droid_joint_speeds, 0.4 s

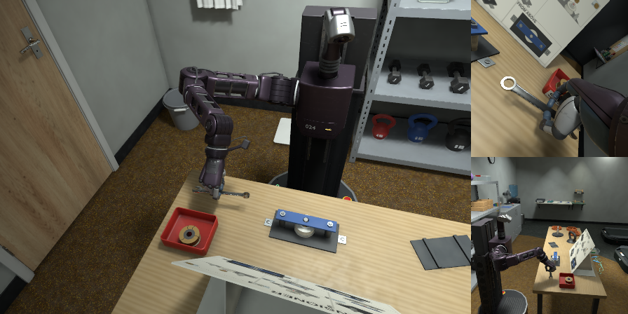R joints 127 61 -117 112 -101 64 -128, 511 -237 51, 0 0 -100, 100 3 0, 3, tips 15 27 91, 16 48 91, 5 38 53, -9 36 47, -19 35 43. Torso joints 462. Base. Camera 1013 40 771, -65 -27 -71, -32 95 -8

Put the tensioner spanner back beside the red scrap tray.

[-0.24, 0.07, -0.08, 0.10, -0.33, -0.16, 0.21, 1.00, 0.001, 0.003, -0.002, 0.000, 0.000, 0.000, 0.000, 0.000, 0.000, 0.000, 0.000, 0.000, 0.000, 0.000, 0.000, 0.000, 0.000, 0.000, 0.000]
